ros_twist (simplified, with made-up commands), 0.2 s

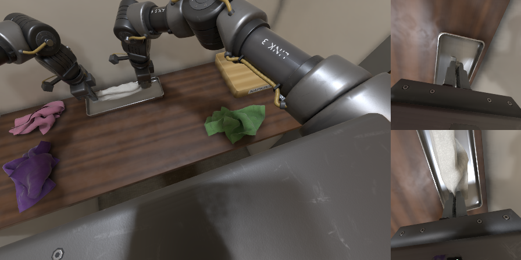R 654 14 72, 14 15 -98, 99 -1 14, 4. L 655 213 72, 14 0 -99, 99 -1 14, 5. Base. Camera 110 -21 620, 43 -16 -89, -34 -94 0

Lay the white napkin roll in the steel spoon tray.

right_twist: {linear: {x: -0.011, y: -0.001, z: 0.066}, angular: {x: 0.02, y: -0.30, z: 0.00}}
right_gripper: {position: 0.004}
left_twist: {linear: {x: -0.014, y: 0.000, z: 0.066}, angular: {x: -0.01, y: -0.33, z: 0.00}}
left_gripper: {position: 0.004}
cmd_vel: {linear: {x: 0.000, y: 0.000}, angular: {z: 0.00}}
